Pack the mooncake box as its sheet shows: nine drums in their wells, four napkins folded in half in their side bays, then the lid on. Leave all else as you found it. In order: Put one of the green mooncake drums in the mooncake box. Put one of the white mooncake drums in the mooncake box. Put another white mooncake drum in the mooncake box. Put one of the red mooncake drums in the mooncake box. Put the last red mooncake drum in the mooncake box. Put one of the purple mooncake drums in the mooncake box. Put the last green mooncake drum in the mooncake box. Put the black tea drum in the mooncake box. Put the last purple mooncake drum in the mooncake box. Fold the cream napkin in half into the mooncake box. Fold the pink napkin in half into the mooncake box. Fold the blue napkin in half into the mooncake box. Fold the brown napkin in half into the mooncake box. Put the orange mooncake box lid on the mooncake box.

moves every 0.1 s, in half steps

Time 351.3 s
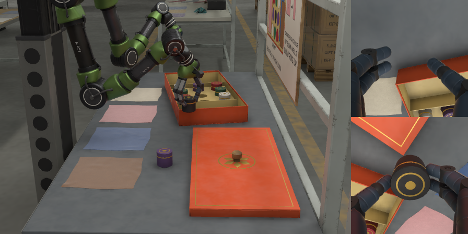C520 R512634671500600500420500439044t500469645i512530646m488531646e426625668 L499633859500600501597500477050t500534645i512467647m488467647e439622803

R524498632503478500500
R524500632503480500500
R524500632501480498500
R521500633501480498500
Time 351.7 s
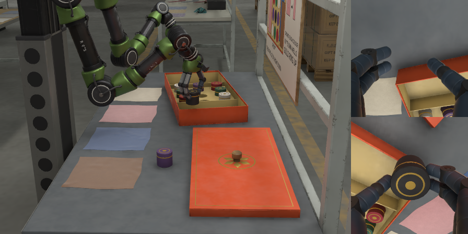C520 R516634693500600500428500431044t500469645i512530646m488531646e431624672 L499633859500600501597500477050t500534645i512467647m488467647e439622803

R521500633501480498500
R521500633501480498500
R520500634503482500500
R520500634503482500500
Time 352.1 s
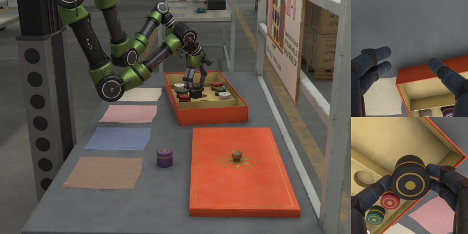C520 R520635714500600500436500423044t500469645i512530646m488531646e437622679 L499633859500600501597500477050t500534645i512467647m488467647e439622803

R520500631503482500500
R520502631501480498500
R520500631501480498500
R521500633501480498500
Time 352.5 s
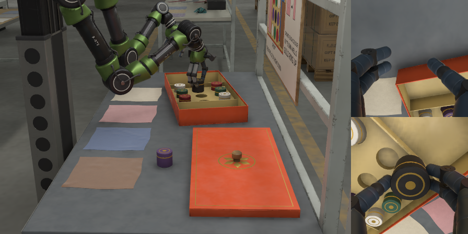C520 R524635736500600500445500417044t500469645i512530646m488531646e444618687 L499633859500600501597500477050t500534645i512467647m488467647e439622803

R520502629501482498500
R517506622501484498500
R515512605501486498500
R511518587503488500500
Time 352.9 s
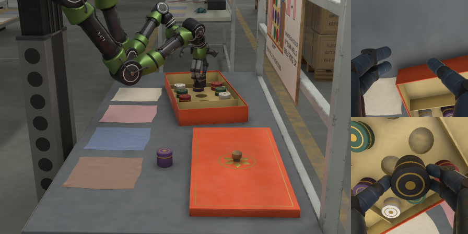C520 R527636756500600500453500412044t500469645i512530646m488531646e451612697 L499633859500600501597500477050t500534645i512467647m488467647e439622803

R508522565
R505522542
R502520524501498498500
R500516510
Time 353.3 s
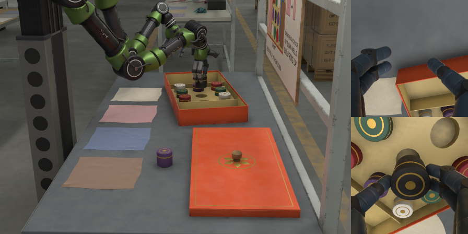C520 R529640765499600500456500410044t500469645i512530646m488531646e453609701 L499633859500600501597500477050t500534645i512467647m488467647e439622803

R499508504
hold
hold
hold
R498502499
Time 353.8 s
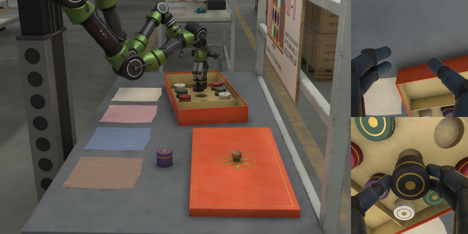C520 R529641766500600501456501410044t500469645i512530646m488531646e453609701 L499633859500600501597500477050t500534645i512467647m488467647e439622803

R498508499
R497516498
R498524496
R498528496
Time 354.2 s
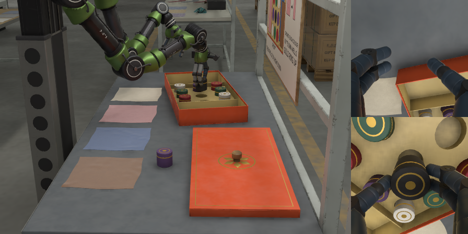C520 R529644766500600501456501410044t500469645i512530646m488531646e452609701 L499633859500600501597500477050t500534645i512467647m488467647e439622803

R500530497
R500524497
R498516499498498499500
R498508499
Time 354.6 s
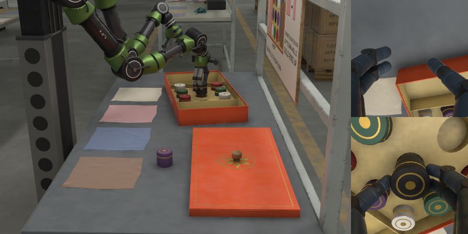C520 R529648765500600500456500410044t500469645i512530646m488531646e452610701 L499633859500600501597500477050t500534645i512467647m488467647e439622803

R498504499
R498500499500500500500
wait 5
R497498498
hold
hold
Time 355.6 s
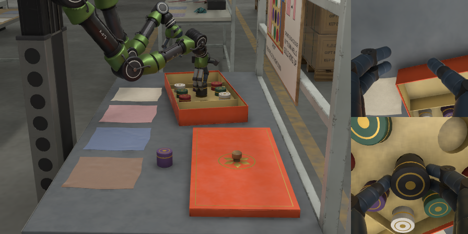C520 R529649765500600500457500410044t500469645i512530646m488531646e452610701 L499633859500600501597500477050t500534645i512467647m488467647e439622803

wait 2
R498500499
R498502499
R498506499
R498508499
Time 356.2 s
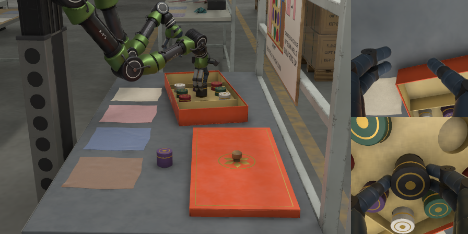C520 R529649765500600500457500410044t500469645i512530646m488531646e452610701 L499633859500600501597500477050t500534645i512467647m488467647e439622803

R498510499
R497512498
R497512498
R497512498
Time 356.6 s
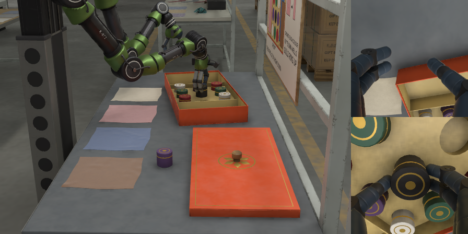C520 R529652765500600500457500410044t500469645i512530646m488531646e451610700 L499633859500600501597500477050t500534645i512467647m488467647e439622803

R498512499
R498512499
R498512499
R497510498
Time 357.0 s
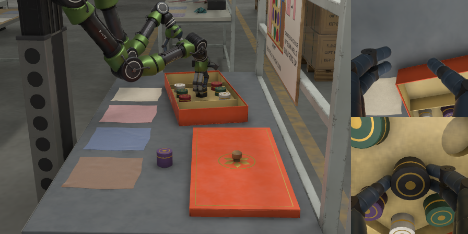C520 R529654765500600500457500410044t500469645i512530646m488531646e451610700 L499633859500600501597500477050t500534645i512467647m488467647e439622803

R497508498
R497506498
hold
R498500499
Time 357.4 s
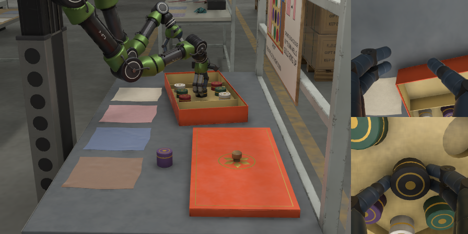C520 R529655765500600500457500410044t500469645i512530646m488531646e451610700 L499633859500600501597500477050t500534645i512467647m488467647e439622803

hold
hold
Rt500507499i500494499m500494499
Rt500499500i500499500m500499500
Rt500498500i500501500m500501500
Rt500497500i500503500m500503500
Rt500497500i500504500m500504500
hold
Rt500498500i500503500
hold
Rt500499500
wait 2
R498494499
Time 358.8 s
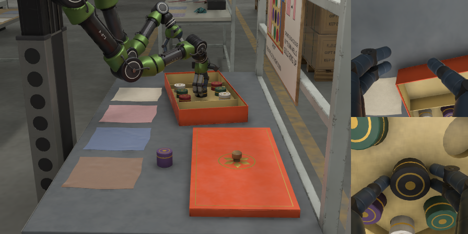C520 R529655765500600500457500410054t500464645i512535647m488535646e451610700 L499633859500600501597500477050t500534645i512467647m488467647e439622803

R497486498t500498500i500501500m500501500
R497474498500502500500
R496462495t500497500i500503500m500503500
R493450482500504500500
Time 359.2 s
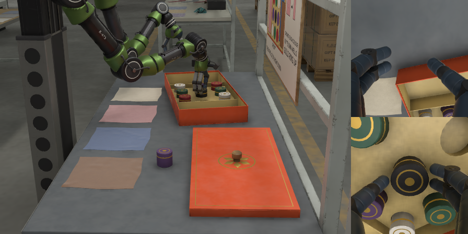C520 R529652765500600500456500410057t500462645i512536647m488536646e451610700 L499633859500600501597500477050t500534645i512467647m488467647e439622803

R490444467500506500500t500496500i500504500m500504500
R483442447500508500500
R478444427500512500500t500496500i500504500m500504500
R472450405500516500500i500504500m500504500
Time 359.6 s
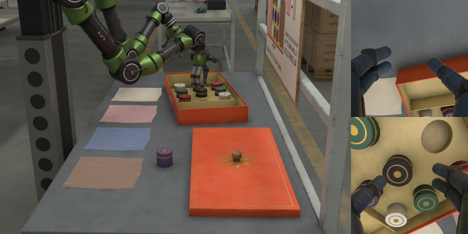C520 R527643758500600500452500412064t500458645i512540647m488540646e449613697 L499633859500600500597500477050t500534645i512467647m488467647e439622803

R468460387499518502500t500497500i500504500m500504500
R465470375499520502500
R466478370499522502500
R466488368500522500500
